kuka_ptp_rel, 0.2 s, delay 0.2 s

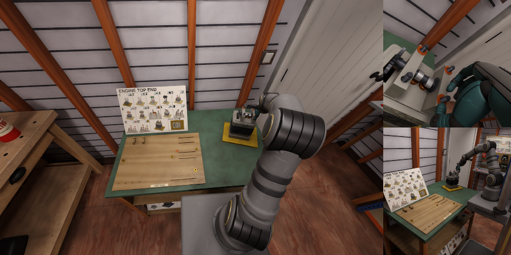R joints 25 22 -1 98 -9 23 13, 530 -229 212, 0 -1 -100, 85 -53 1, 13, tips 14 21 90, 14 57 91, 5 37 61. Torso joints 577. Base. Camera 17 153 746, 65 -4 -76, -6 -100 0

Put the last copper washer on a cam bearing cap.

PTP_REL {A1 0.22, A2 -1.22, A3 0.29, A4 -1.29, A5 0.50, A6 2.50, A7 -0.63}
GRIP(13.8)
